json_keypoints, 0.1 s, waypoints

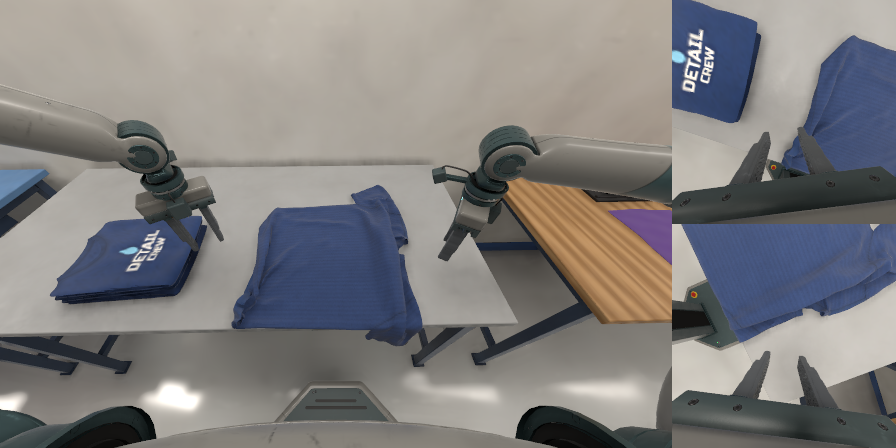R 465 -279 977, 0 0 -100, 86 -50 0, 50. L 486 330 978, 0 0 -100, 50 -87 0, 50. Base. Head 0 48. Camera 133 0 1434, 67 0 -75, 0 -100 0
{"right": {"points": [465.2, -279.4, 1097.4, 434.6, -261.7, 977.4, 495.6, -297.2, 977.4]}, "left": {"points": [485.5, 331.0, 1098.0, 503.2, 299.9, 978.2, 467.9, 360.9, 977.9]}, "base": [0.0, 0.0, 0.000], "head": [-0.001, 0.838]}

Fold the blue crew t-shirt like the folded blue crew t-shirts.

{"right": {"points": [465.8, -279.6, 1097.2, 434.8, -261.9, 977.3, 495.9, -297.1, 977.1]}, "left": {"points": [485.8, 330.4, 1097.8, 503.4, 300.0, 977.7, 468.0, 360.9, 977.8]}, "base": [82.3, 0.0, 0.000], "head": [-0.001, 0.835]}
